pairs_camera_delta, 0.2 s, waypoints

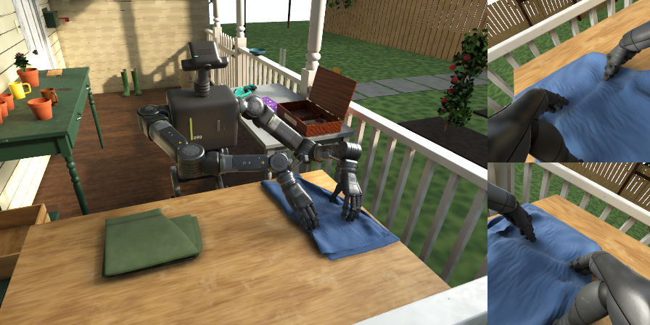R 228 193 1146, 25 80 55, 45 41 -79, 96, tips 15 -13 123, 21 104 125, 4 106 126, -12 107 122, -28 104 102. L 355 173 1183, -26 88 39, -19 -45 88, 96, tips 15 13 123, 21 -105 124, 4 -106 125, -13 -107 122, -28 -104 102. Base. Camera 756, 0 -87 -50

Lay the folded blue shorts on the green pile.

R: position x=+0 y=+2 z=+2 rotation rx=+0.2 ry=+0.0 rz=+0.1 thumb thumb_x=+0 thumb_y=+0 thumb_z=+0 index index_x=+0 index_y=+2 index_z=-1 middle middle_x=+1 middle_y=+0 middle_z=+0 ring ring_x=-1 ring_y=+0 ring_z=+0 little little_x=+0 little_y=+0 little_z=+0 | L: position x=+0 y=+2 z=+1 rotation rx=+0.1 ry=+0.0 rz=+0.0 thumb thumb_x=+0 thumb_y=+0 thumb_z=+0 index index_x=+0 index_y=+0 index_z=+0 middle middle_x=+0 middle_y=+1 middle_z=+0 ring ring_x=+0 ring_y=+0 ring_z=+0 little little_x=+0 little_y=+0 little_z=+0 | base forward=+0 left=+0 turn_left=+0.0
